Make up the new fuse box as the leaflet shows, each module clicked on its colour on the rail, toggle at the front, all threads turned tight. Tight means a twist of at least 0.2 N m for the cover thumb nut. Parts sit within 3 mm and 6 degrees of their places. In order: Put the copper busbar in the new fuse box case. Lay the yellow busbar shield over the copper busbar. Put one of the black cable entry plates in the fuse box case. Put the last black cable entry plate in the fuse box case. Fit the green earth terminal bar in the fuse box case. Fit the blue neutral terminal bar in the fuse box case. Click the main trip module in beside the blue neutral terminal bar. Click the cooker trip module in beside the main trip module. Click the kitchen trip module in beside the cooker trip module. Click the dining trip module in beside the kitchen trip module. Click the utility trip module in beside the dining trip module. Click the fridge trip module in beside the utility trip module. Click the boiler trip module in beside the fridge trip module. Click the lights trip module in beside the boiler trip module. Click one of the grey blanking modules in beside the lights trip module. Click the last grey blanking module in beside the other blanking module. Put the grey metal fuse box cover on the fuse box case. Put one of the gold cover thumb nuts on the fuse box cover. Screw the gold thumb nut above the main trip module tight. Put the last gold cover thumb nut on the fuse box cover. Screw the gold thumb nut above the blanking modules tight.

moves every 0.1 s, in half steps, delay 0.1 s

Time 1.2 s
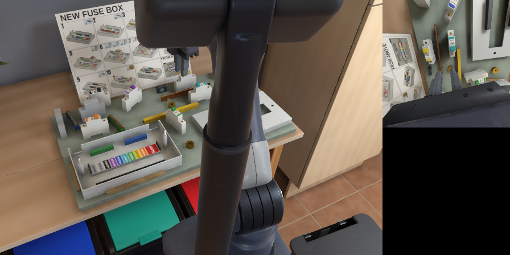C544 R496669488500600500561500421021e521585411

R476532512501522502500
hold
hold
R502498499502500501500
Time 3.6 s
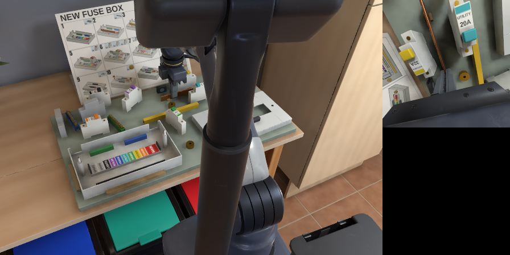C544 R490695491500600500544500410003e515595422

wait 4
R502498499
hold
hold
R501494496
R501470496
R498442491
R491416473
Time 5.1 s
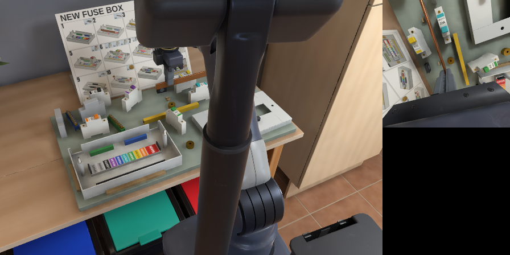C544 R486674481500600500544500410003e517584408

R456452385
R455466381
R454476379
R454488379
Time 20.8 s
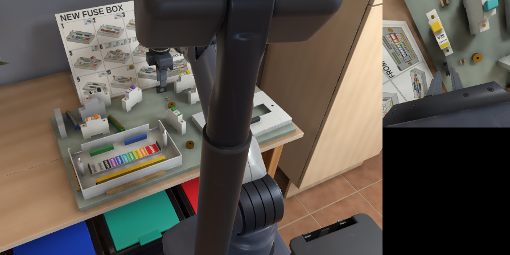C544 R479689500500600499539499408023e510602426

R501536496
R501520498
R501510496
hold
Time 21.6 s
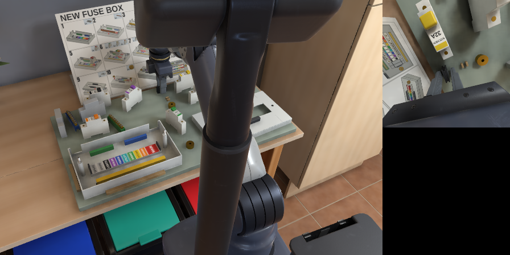C544 R479696499500600499537499407020e509604428

hold
hold
hold
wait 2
R501480490
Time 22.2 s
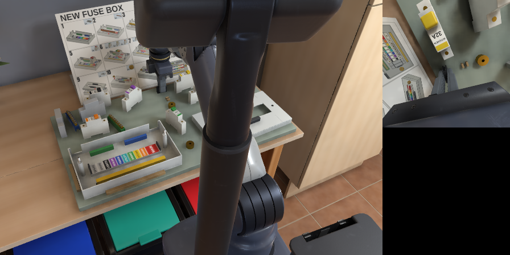C544 R479696499500600499537499407009e509604428

R501462475500498500500
R497450445
R495452415500496500500
R494454396500494500500
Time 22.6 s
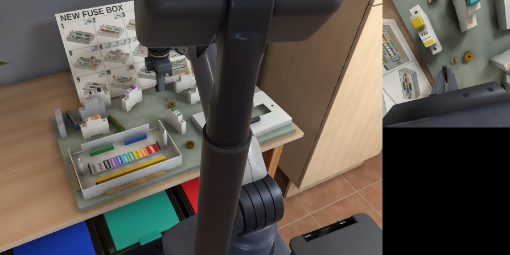C544 R479690494500600499538499407009e510598422

R496462391498494499500
R497468389498494499500
R495474388
R495482388500496500500
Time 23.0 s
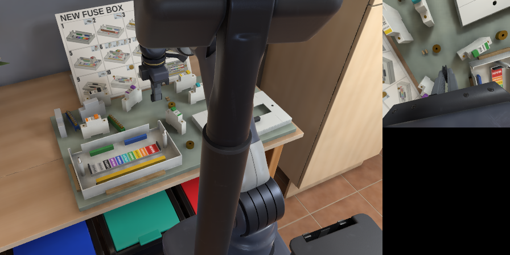C544 R477681468501600500542500409009e513583405

R497494401500494500500
R500512435
R499526473
R500522492
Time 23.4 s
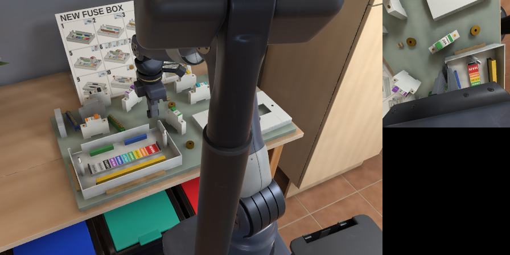C544 R477681450501600500545500410009e516576391

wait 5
R502498501
hold
R502500501
R502500501
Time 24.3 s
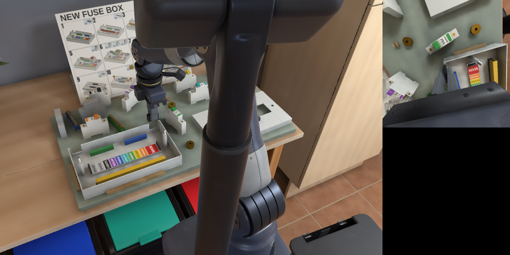C544 R476683450501600500545499410009e516577392

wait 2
R500506500
R500514500
R502516499
R502514499
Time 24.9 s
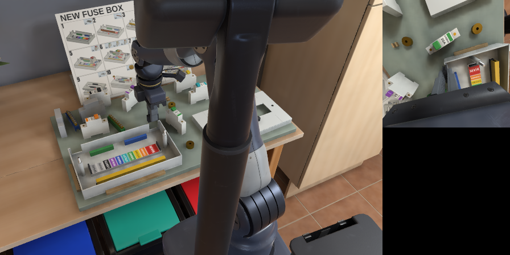C544 R476684450501600500545499410009e515577393

R502510501
R500508500
R500504500
R502502501500498500500
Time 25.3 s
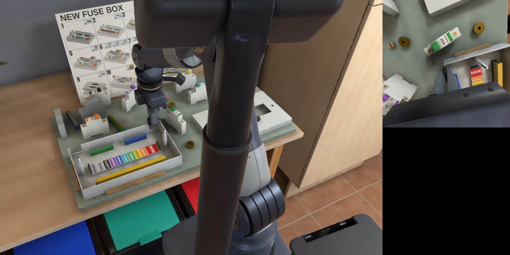C544 R476687450501600499544499410009e514578394

R502500501
hold
hold
R500506500
R500514500
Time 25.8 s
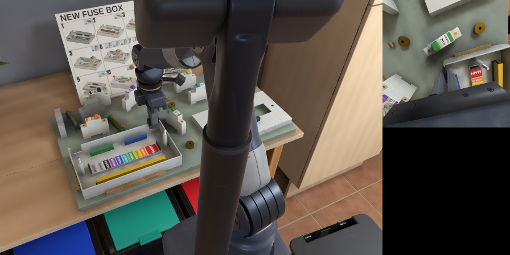C544 R476688450501600499545499411009e514578394

R502518501
R502516501
R502514501
R500510500
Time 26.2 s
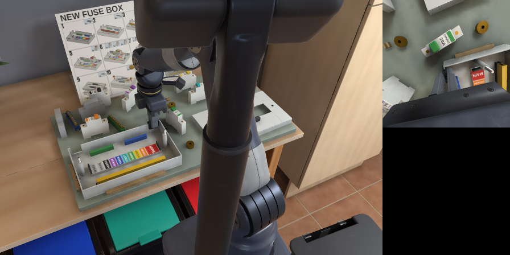C544 R476691450501600499545499411009e513579396

R500506500
hold
hold
R502500501
R502500501500500500510
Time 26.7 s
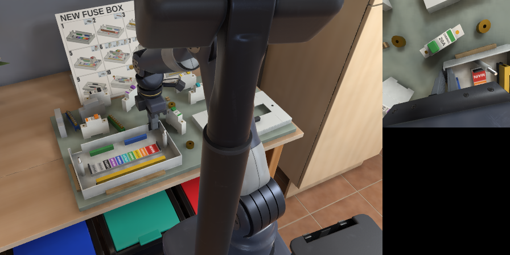C544 R476692450501600499545499411009e513579397

R502500501500500500509
hold
hold
R502496499
R502482499
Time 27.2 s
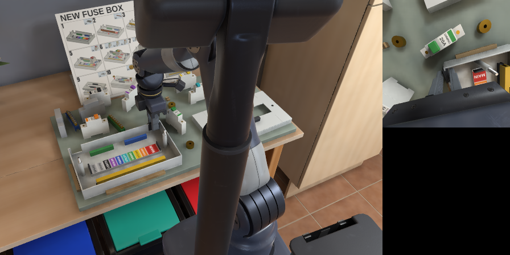C544 R476692450501600499545499411018e513579397

R501460498
R501430498
R494412500500496500505
R462420504500472500500
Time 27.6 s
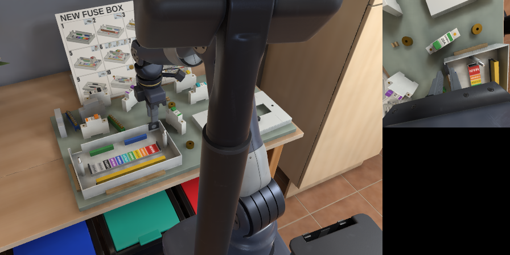C544 R476684450501600499545499411018e515577393

R423442509500446500500
R397458512498428499500
R388468512498422499500
R382474512500418500500
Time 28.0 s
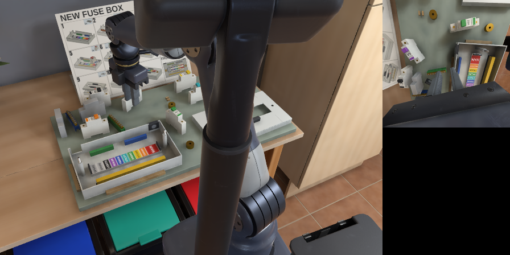C544 R458669452501600499578499438023e511578392

R385484511499420502500
R397510510498428501500
R420534510499442502500
R455546506499466502500
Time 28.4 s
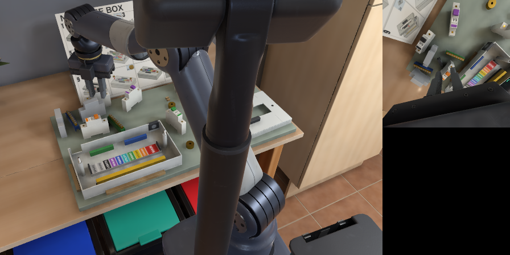C544 R437668455501600499599499484023e496587399

R485544500
R501526498
R504506499502500501500
R504498499
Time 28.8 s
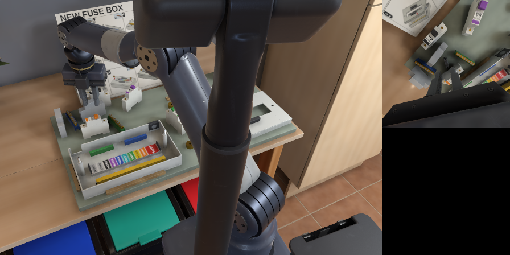C544 R431676455501600499600499499023e491592402

hold
hold
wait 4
R504528499
R504560499499502502500
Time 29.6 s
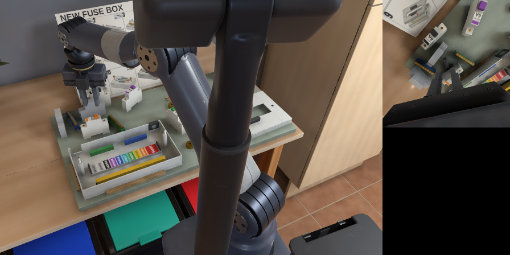C544 R431677455501600500600499499023e491592402

R502576501
R502572501500502500500
R502556499
R502534499
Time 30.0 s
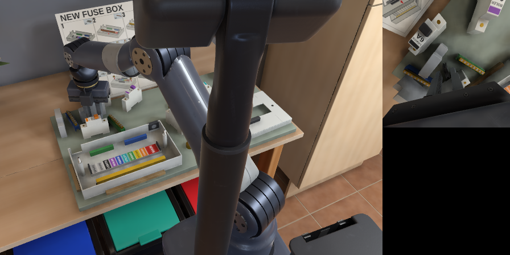C544 R431693456501600499600499498023e488596405

R502514499
hold
hold
R502496499499500502477
R502498499
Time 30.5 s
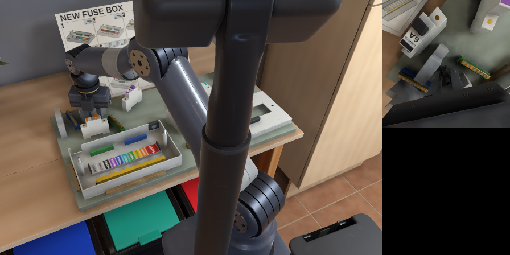C544 R431696455501600499600499498023e487598406

hold
hold
hold
hold
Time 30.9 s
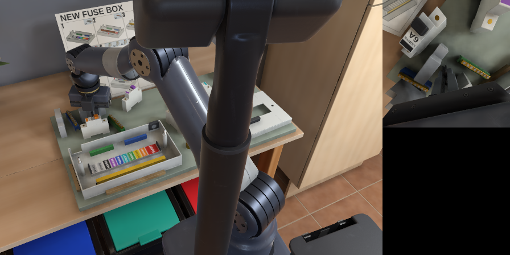C544 R431696455500600499600500498009e487598406

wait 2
R502470499
R502438499500498500500
R502410494500490500500
R500400485500476500500
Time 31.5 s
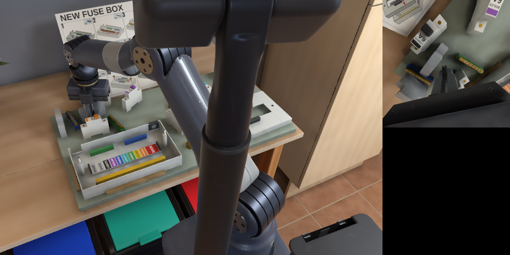C544 R431690455500600499600500498009e489596404

R497416468500444500500
R493444452500414500500
R491474445500402500500
R491492443500400500500
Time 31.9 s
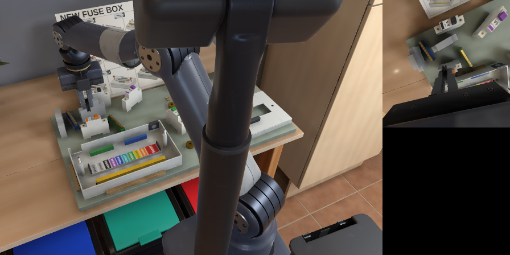C544 R429672448500600499589500546009e492589398

R491508443500398500500
R491514445498398499500
R491518445498400499500
R491520445500400500500
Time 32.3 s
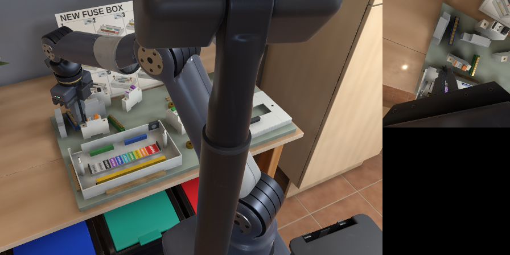C544 R427674436501600499532501595009e492586392

R493524446500400500500
R493526450500408500500
R495528467500438500500
R499528483500468500500
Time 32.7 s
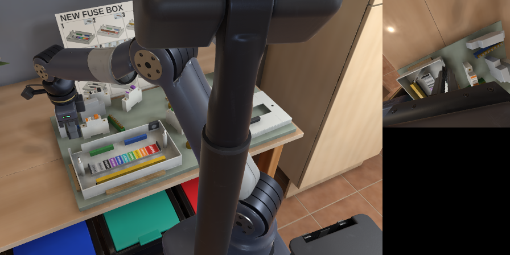C544 R424680425501600500464501593009e491585387

R502518494
hold
hold
R502508499499500502500
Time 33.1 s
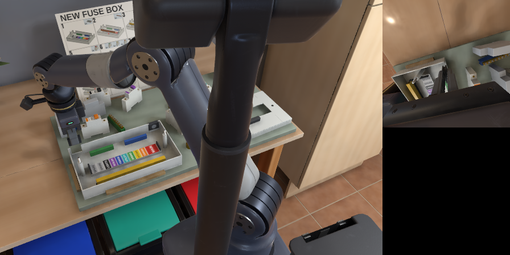C544 R424683423501600500456501590009e490586387

R501516498
R500516500
R500512500
R502508501
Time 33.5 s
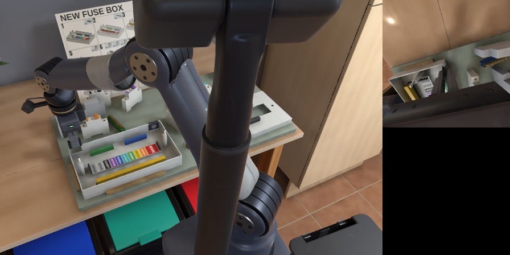C544 R424686423501600499456501590009e489587388

R502508499
hold
hold
hold
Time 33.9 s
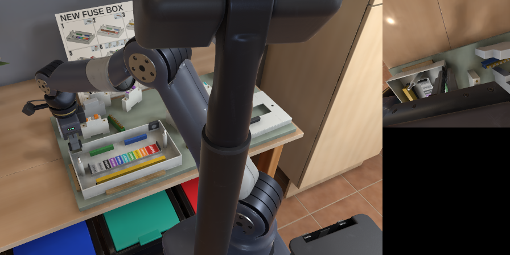C544 R424688423500600499456501590009e488587388

R504506501
R504514501498498499500
R502518499
R502518499
R502514501
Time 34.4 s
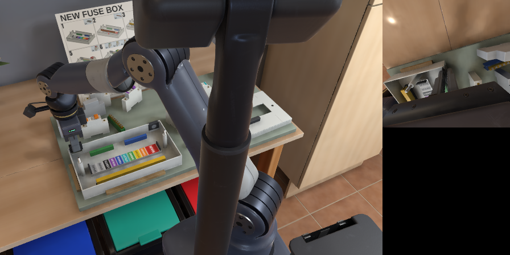C544 R424690423501600498455502589009e487588389

R502508501
R502504499
hold
hold
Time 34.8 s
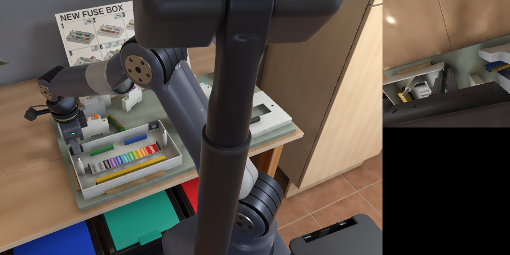C544 R424693423501600499455502589009e487589389

R502500499
R502500499500500500510
R502500499500500500509
hold
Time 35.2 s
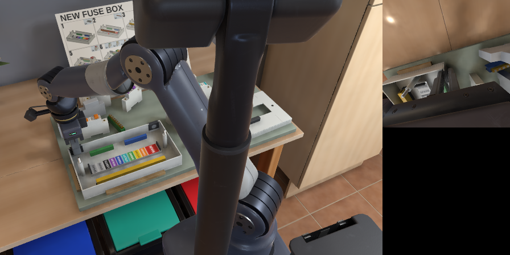C544 R424693423501600499455502589013e487589389

hold
R502494501
R502482501
R504464501
R507436504
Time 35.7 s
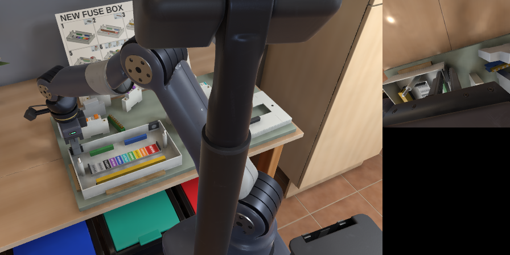C544 R424691423501600499455502589018e487589389

R513418514499498502540
R532424540499492502540
R555446570500484500540
R566468588501480498540
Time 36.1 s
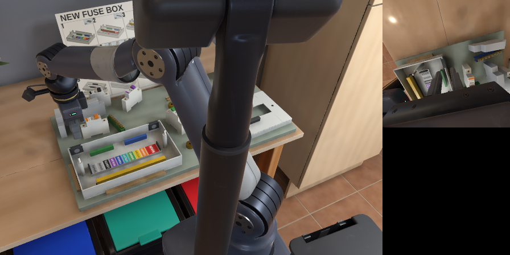C544 R427677428500600499452501588028e494584388

R570484591502480499540
R567504586502480501539
R560516575500482500500
R541526553500488500500
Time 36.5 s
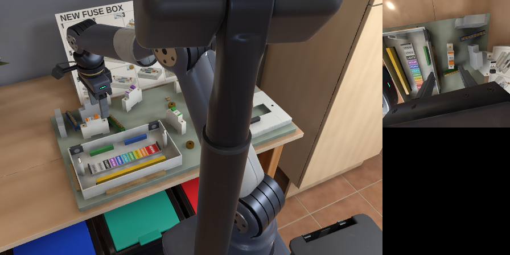C544 R441673447500600499440501580064e500583394

R523528529
R512518510501498498500
hold
R502498499502500501500
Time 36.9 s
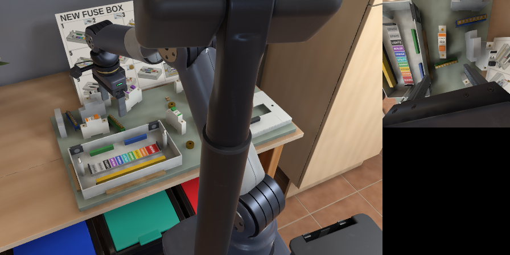C544 R447678455501600499435501576085e501585399

hold
hold
R501514498
R501528498
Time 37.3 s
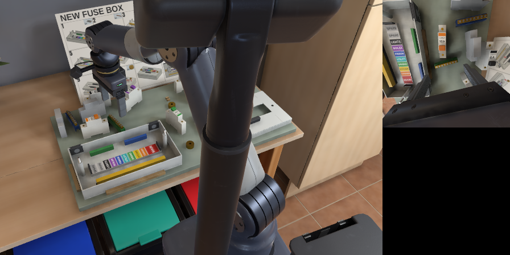C544 R447678455500600499435501576085e501585399

R502534499
R502534499
R502536499
R501536498
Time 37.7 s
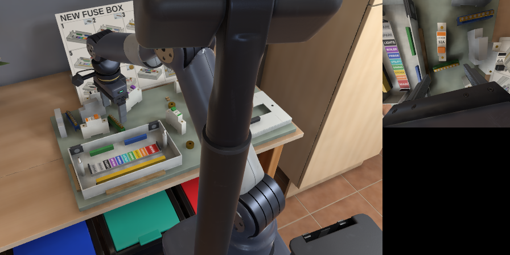C544 R447685455500600499435501576085e499587401

R501536498
R502534499
R502528499
R502522501
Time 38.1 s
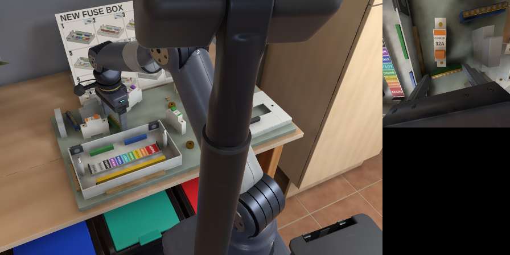C544 R447693454501600499435501576085e497589403

hold
R502502499
R502498499
hold
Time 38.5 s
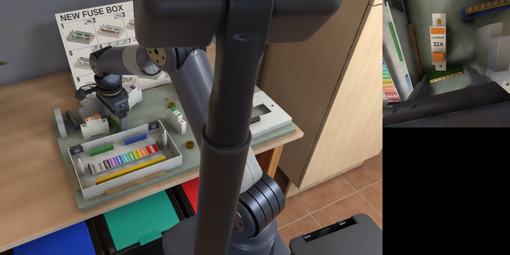C544 R447696454501600499435501576085e496590404

hold
hold
R502498499499498502460
R502498499499498502460
R502498501500500500460
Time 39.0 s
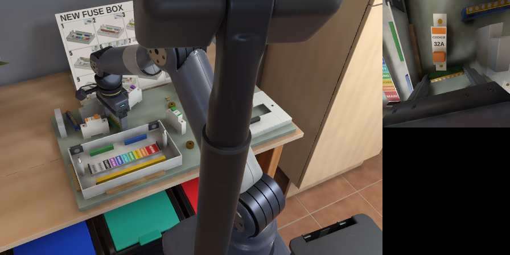C544 R447696454500600499434501576080e496590404

R502498501500500500490
R502498499500500500490
R502498499500500500490
hold
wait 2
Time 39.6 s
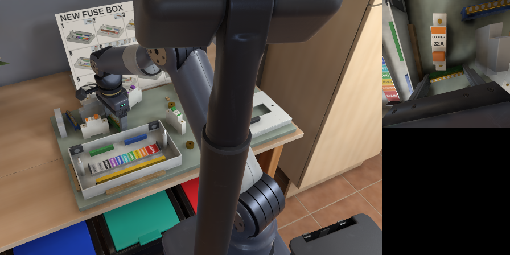C544 R447696454500600499434501576079e496590404

hold
R502472499
R502444494500508500500
R498424479500536500500
R494420463500566500500
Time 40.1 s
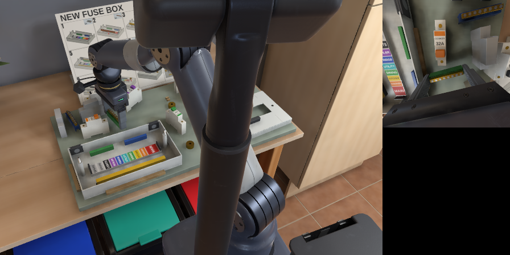C544 R447689454500600499439501579079e498588402

R492434450500588500500
R491456443500600500500
R491472443498604499500
R491482445498604501500
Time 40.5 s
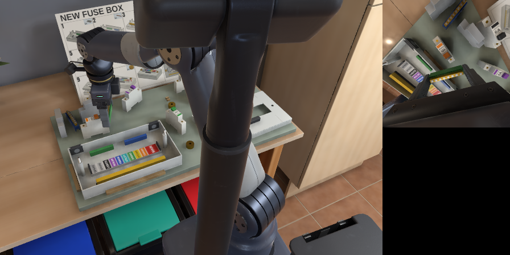C544 R445677444500600500493500600079e502582393

R491494445500604500500
R491504445500602500500
R492530448500596500500
R494552457500580500500
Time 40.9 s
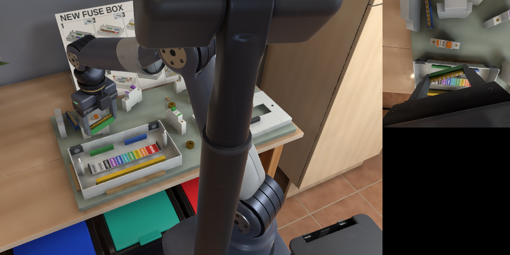C544 R442676431500600500572500570079e503579387

R497558474500550500500
R500550492
R502530501
R502508501499500502500
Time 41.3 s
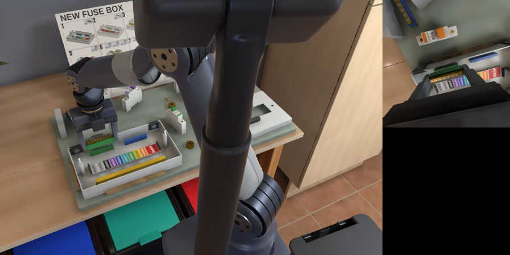C544 R441688426501600500589499545079e499581387

R502498499
hold
hold
R502504501
R502512499
